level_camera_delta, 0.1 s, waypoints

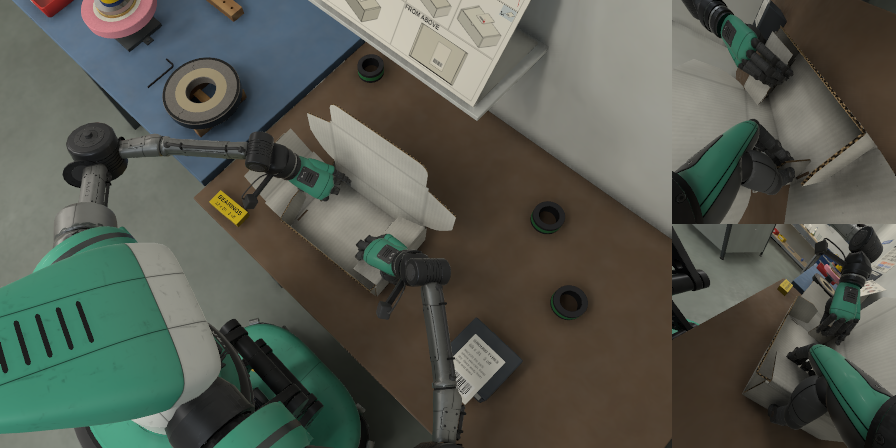R -26 1141 343, -1 100 3, -75 -2 66, 69, tips 14 15 124, 20 101 125, 4 97 126, -12 94 122, -28 95 107. L -147 1130 536, 12 93 35, -86 -8 51, 0, tips 14 -34 124, 21 -47 125, 4 -47 125, -13 -46 121, -28 -89 109. Base. Camera 1183, -10 92 37, 99 11 0

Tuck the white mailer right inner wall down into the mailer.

R501508496496500498486t501505499i501493502m500499499r500499500l501499501 L501502501500500500501t499488497i499506497m500502499r500501500l501499500 B500500499
